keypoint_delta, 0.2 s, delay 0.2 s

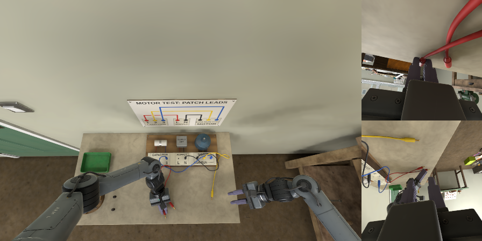R 232 819 -50, -70 70 -16, 22 0 -97, 26. L -86 967 -117, 16 71 -68, 97 0 22, 11. Base. Head 0 69. Camera 1806, 0 93 36, 100 0 0

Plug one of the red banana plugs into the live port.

R500500500 L511440501481529533502530539 B500500500 E500500
